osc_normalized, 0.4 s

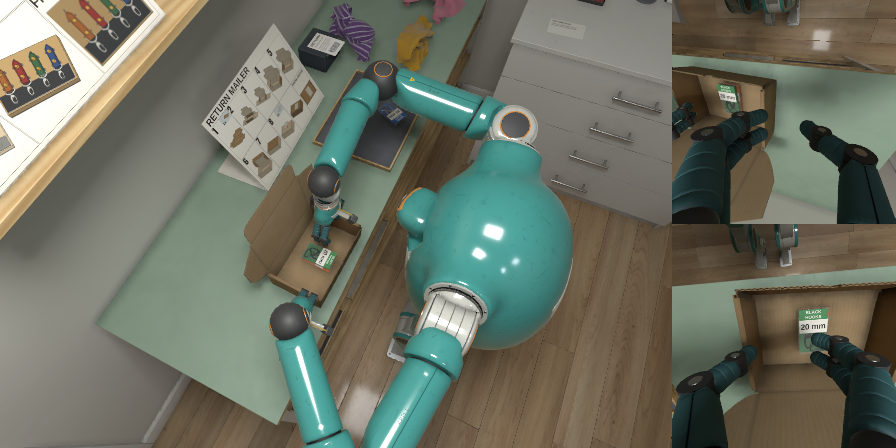R 359 59 972, -1 0 -100, 4 100 0, 59, tips 0 -38 145, 12 38 147, -12 37 147. L 311 312 1018, 16 -26 -95, 1 97 -26, 35, tips 0 26 146, 12 -25 147, -12 -25 147. Base. Camera 77 483 2032, 23 -37 -90, -90 -43 -5

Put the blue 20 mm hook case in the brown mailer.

[-0.100, -0.593, 0.025, 0.000, 0.000, 0.000, 0.06, 0.000, 0.000, 0.000, 0.000, 0.000, 0.000, 0.000, 0.000, 0.000, 0.000, 0.000, 0.000, 0.000, 0.000, 0.000, 0.45, 0.000, 0.000, 0.000, 0.000, 0.000, 0.000, 0.000, 0.000, 0.000, 0.000, 0.000, 0.000]
